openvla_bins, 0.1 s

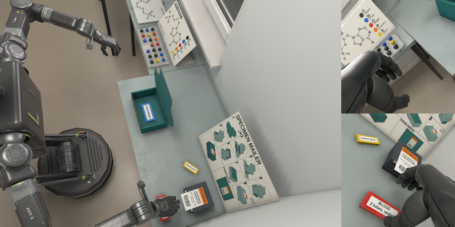R -30 410 1014, -10 41 91, 96 -19 19, 70, tips 15 5 124, 21 90 126, 4 90 125, -12 90 122, -27 92 108. L -345 -348 1297, -9 41 91, -98 11 -15, 40, tips 15 -20 124, 21 -74 125, 4 -75 125, -13 -75 121, -27 -77 109. Base. Camera 1200, 10 -42 -90

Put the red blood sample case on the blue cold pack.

128 130 128 128 128 128 185 128 128 128 128 128 128 128 128 128 128 128 128 128 128 128 128 128 128 128 128 128 105 128 128 128 128 128 128 128 128 128 128 128 128 128 128 128 128 128 128
